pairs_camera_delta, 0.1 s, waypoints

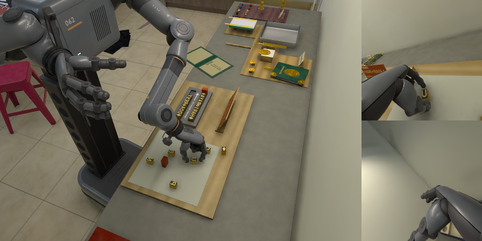R -134 -77 532, 99 13 -2, -11 70 -70, 96, tips 17 -13 122, 29 106 123, 6 107 125, -18 107 121. L 47 135 986, 4 82 57, -97 16 -16, 19, tips 17 -21 124, 26 -71 125, 6 -43 74, -13 -40 66. Camera 849, -5 -68 -73

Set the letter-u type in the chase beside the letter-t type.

R: position x=+0 y=+0 z=+0 | L: position x=+0 y=-1 z=+0 grip=-7 thumb thumb_x=+0 thumb_y=-6 thumb_z=+0 index index_x=+0 index_y=+6 index_z=+0 middle middle_x=+0 middle_y=+0 middle_z=-1 ring ring_x=+0 ring_y=+0 ring_z=-2
